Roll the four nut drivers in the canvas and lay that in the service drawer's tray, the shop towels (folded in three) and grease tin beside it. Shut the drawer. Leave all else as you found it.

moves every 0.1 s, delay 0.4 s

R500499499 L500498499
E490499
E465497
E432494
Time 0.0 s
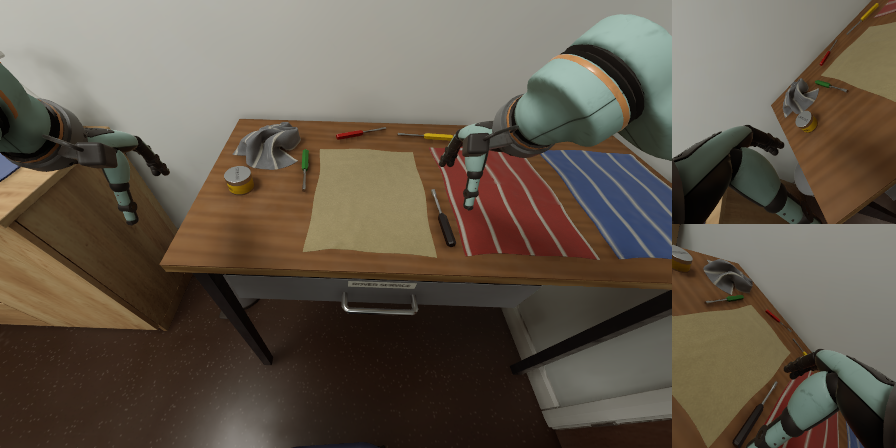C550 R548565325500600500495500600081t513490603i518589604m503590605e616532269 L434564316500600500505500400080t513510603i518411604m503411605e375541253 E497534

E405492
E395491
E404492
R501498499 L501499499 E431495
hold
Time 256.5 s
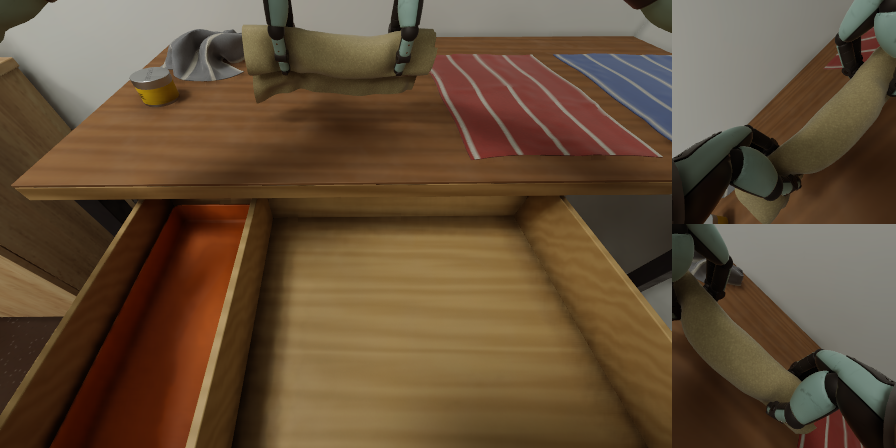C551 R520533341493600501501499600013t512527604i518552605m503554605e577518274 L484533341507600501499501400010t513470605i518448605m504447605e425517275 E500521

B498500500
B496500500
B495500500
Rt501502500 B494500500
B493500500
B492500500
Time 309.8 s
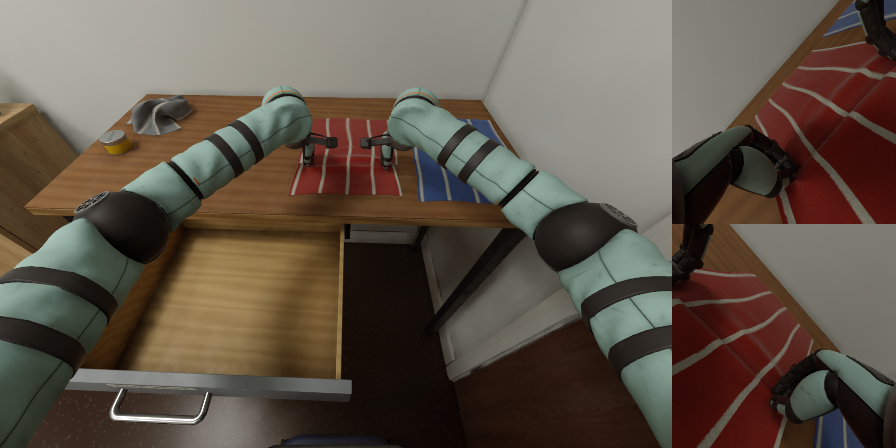C551 R531600376500600502503498600001t513535603i517547604m504549604e575564292 L484600378500600502496502400000t513461601i518454604m504455604e436562295 E500536

R501499499 L500498498
R501497498 L500496498
R500494498 L500494499
R500492498 L500491498500500501500
R500489498 L500488497
R500489498 L499489498t500504503i500501502m500502502
hold
Lt500503503i500503501m500503501
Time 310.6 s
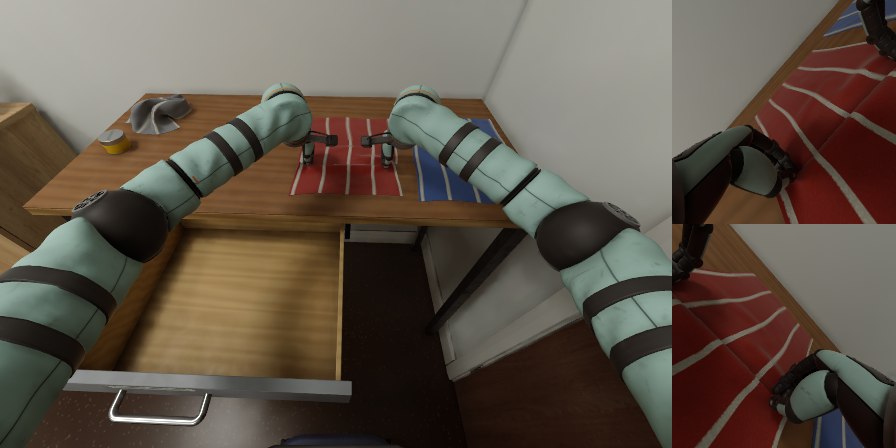C551 R531599375500600501503499600000t513535603i518547604m504549604e575563291 L484598377500600501496501400000t513461601i518454604m504455604e436560294 E500536

R500498499 L500498498t500502500m500500499
R500499498 L500498498t500501500i500502499m500499499
R500500498 Lm500499500
R499502499 L499500498t500505501i500495500m500494501
R499503499 L499500499t500506500i500494500m500494501
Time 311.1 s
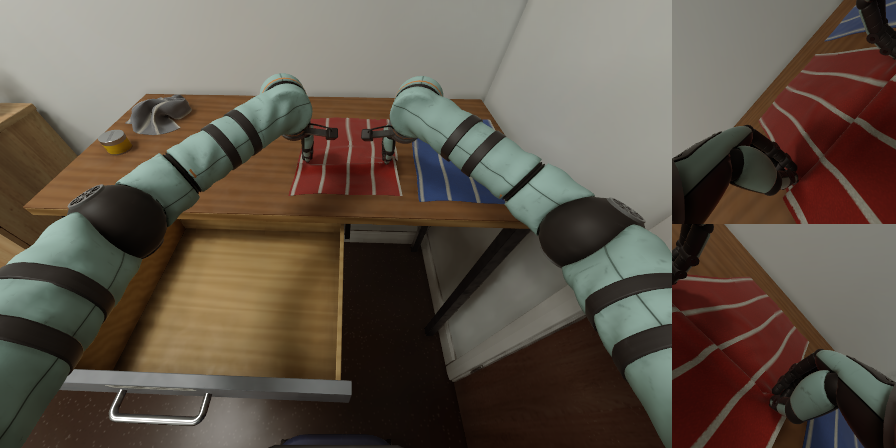C551 R531596375500600501503499600000t513535603i518547604m504549604e575562292 L483596377499600501496501400000t513465605i518455606m504457605e436559295 E500536

R499503498 L500500499t500507500i500494500m500493500
R499502498 L500500498500500499500i500495500
R500501499 Lt500504500i500496500m500496500
Lt500508500i500492500m500492500
L500499499t500509500i500491500m500491500
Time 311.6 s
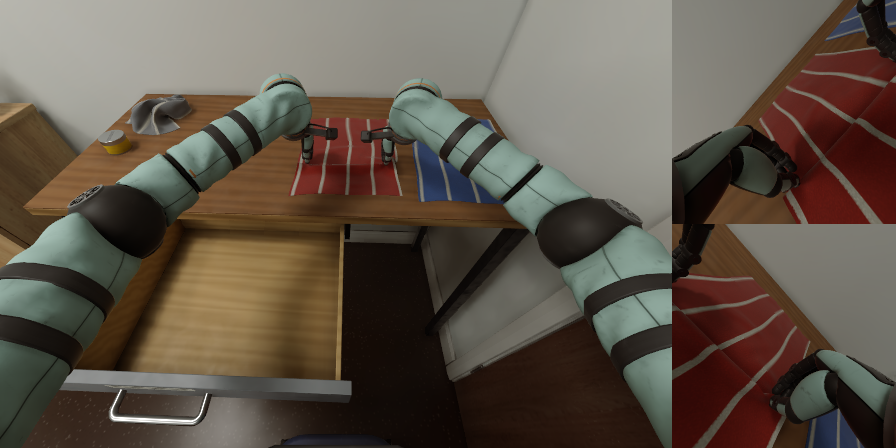C551 R531598376500600501503499600000t513535603i518547604m504549604e575563292 L483596377499600501496501400005t513470605i518451605m504452605e437559295 E500536

hold
Lm500496500
hold
hold
Lt500501500
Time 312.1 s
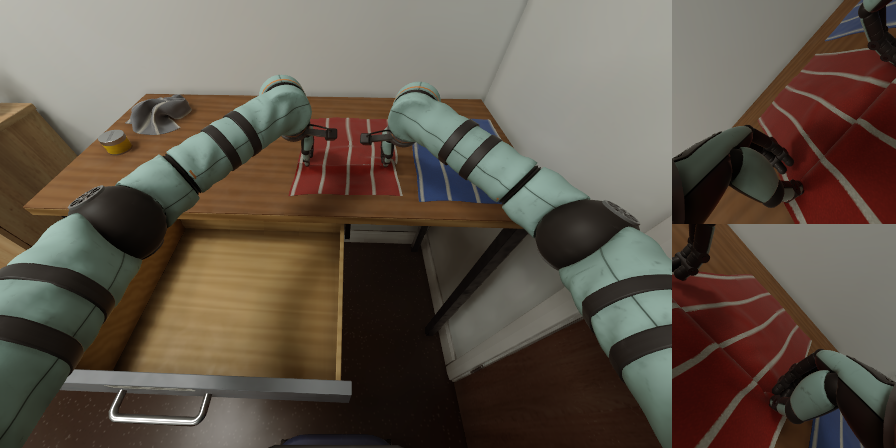C551 R530598376500600501503499600000t513535603i518547604m504549604e574563292 L484597378500600501496501400027t512480604i518440605m504441605e437559294 E500536

Rt500506498i500495499 Lt500503500i500498500m500498500
Rt500501500i500499500m500500501
Rt499495501i500502501m500501501 L499499498
Rt499494501i500504501m500502501
Rt499488501i500508500m500506500 Lt500502500i500498500m500498500
Rt500492501i500507500
R500498498i500504500 L500499498
Rt500499500
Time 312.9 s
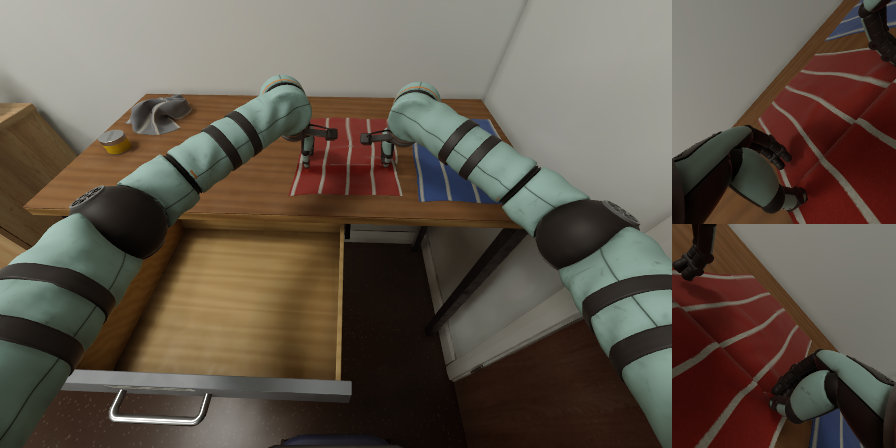C551 R530598376500600501503499600003t513533603i518548605m504549605e574563292 L483597378500600501496501400034t512484604i518437605m503437605e436560294 E500536

Rt500495500i500505500m500505500 Lt501501500i500499500m500499500
hold
hold
Rt500499500i500501500m500501500 Lt500501500
Rt500496500i500504500m500504500 L500499498t500502500i500499500m500499500
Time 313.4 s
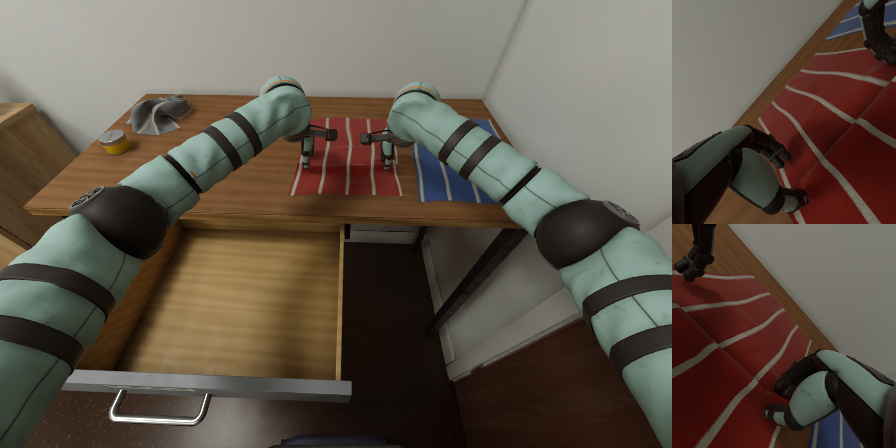C551 R530598376500600501503499600018t513524604i518555605m504555605e574563292 L483597378500600501496501400037t512486604i518436605m503435605e436560294 E500536

hold
Lt500501500
Rt500499500i500501500m500501500 Li500499500m500499500
Rt500498500i500501500m500502500 L499499498
Ri500501500
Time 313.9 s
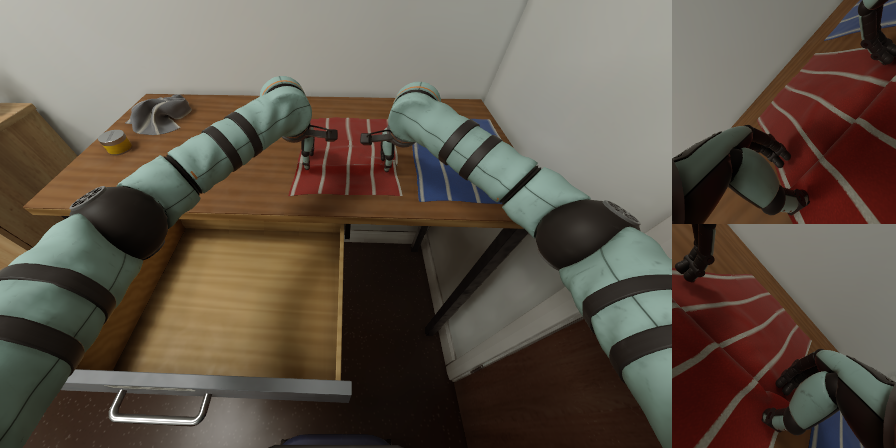C551 R530598376500600501503499600032t512518604i518562605m504562605e574563292 L484597378500600501496501400040t513487604i518434605m503434605e437560294 E500536

L500500498
L500501498
R500500498 L500502498
R499501498 L499502498
R499501499 L499501498
R500500499 L500500498
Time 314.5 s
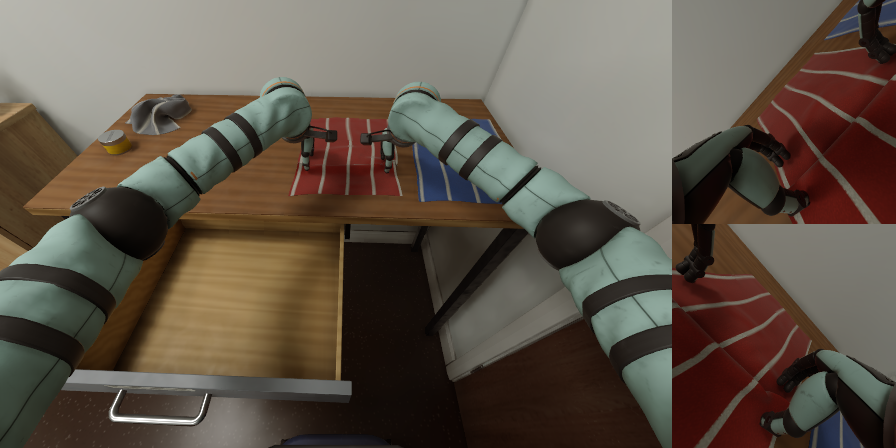C551 R530598376500600501503499600036t512515604i518564605m504564605e575563292 L484598377500600501496501400042t513488604i518434605m503433605e436560294 E500536

L500500498
hold
R500499498
hold
hold
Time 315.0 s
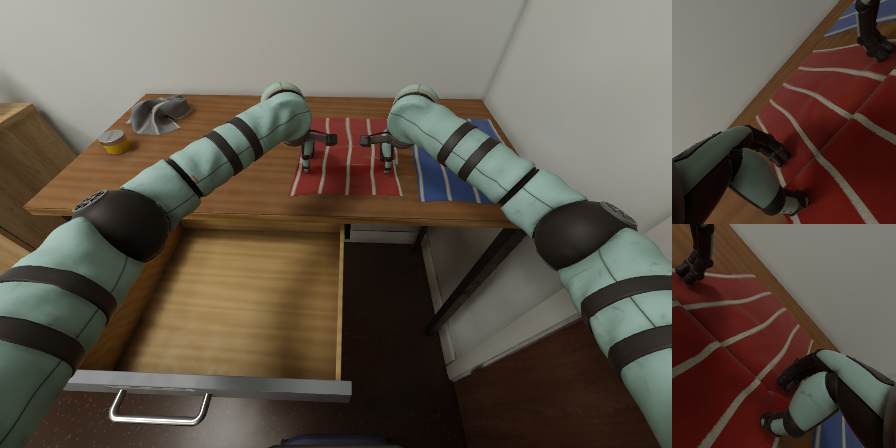C551 R530600376500600501503499600037t512515604i518564605m504564605e574563292 L483600377500600501496501400042t513488604i518434605m503433605e436561294 E500536

hold
L500499499
R500500498 L500500499
R500501498
R500502499t500501500i500499500 L499500498t500499500i500501500m500501500
R500502499t501503500 L499501498t500496500i500502500
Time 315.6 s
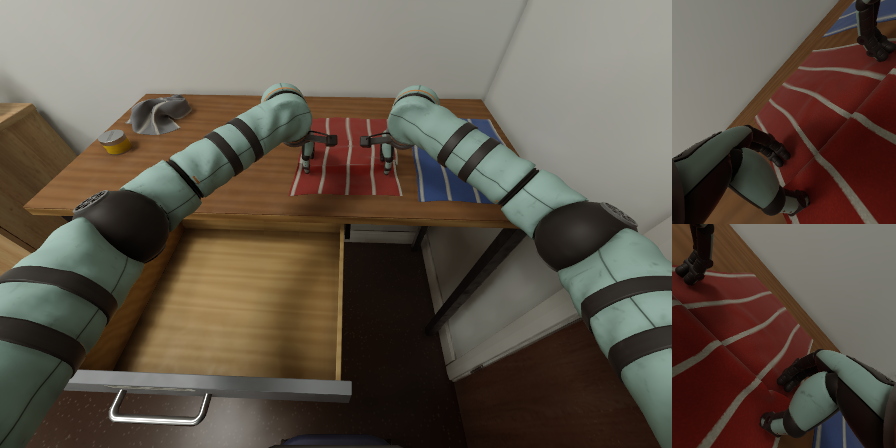C551 R530600376500600501503499600037t512515604i518564605m504564605e574563292 L483600377500600501496501400042t513488604i518434605m503433605e437561294 E500536

Rt501507499i500496500m500498500 Lt500492499i499505499m500503499
Rt501511498i500493499m500497499 L500501499t500489499i499507499m500504499
L500502500t500492499
Rt501506500m500497500 Lt500496500i500502500m500502500
R500502499t500500501i500499500 Lt500499500m500502500
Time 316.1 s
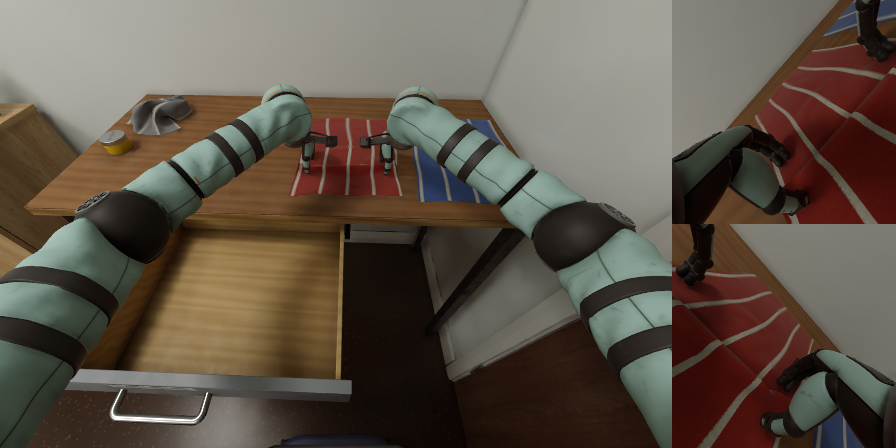C551 R530600376500600501503499600035t512516604i518563605m504564605e574564292 L483600378500600501496501400039t513486604i518435605m503434605e437561295 E500536

Rt500498501i500501501 Lt500500501
Ri500500501
Rt500497501i500501501 Lt500501501m500500501
Rt500495501i500502500 Lt500503501i500498501m500499501
Rt500493501i500504500m500501500 Lt500505501i500497501
